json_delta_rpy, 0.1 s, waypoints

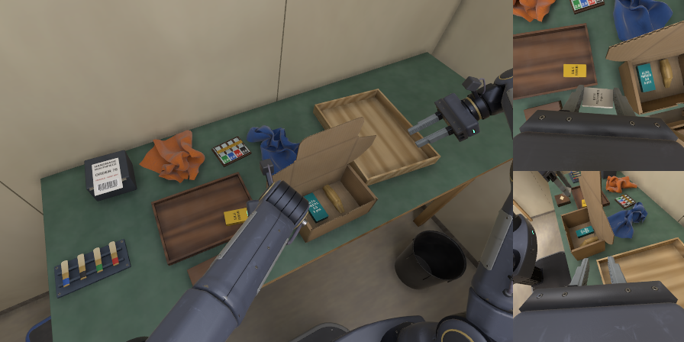R 481 -410 211, 23 73 -64, 95 -30 0, 34. L 486 26 136, 41 -12 -91, -29 -96 0, 54. Base. Camera 205 203 778, 51 -26 -82, -43 -90 1

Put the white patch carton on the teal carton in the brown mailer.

{"right": {"position": {"x": -0.1, "y": 0.1, "z": 0.1}, "rotation": {"roll": 0.0, "pitch": 0.1, "yaw": -0.4}}, "left": {"position": {"x": 4.7, "y": -96.7, "z": 0.7}, "rotation": {"roll": -0.5, "pitch": -2.4, "yaw": 10.4}, "grip": 0.47}, "base": {"forward": 0.5, "left": -0.2, "turn_left": 0.0}}
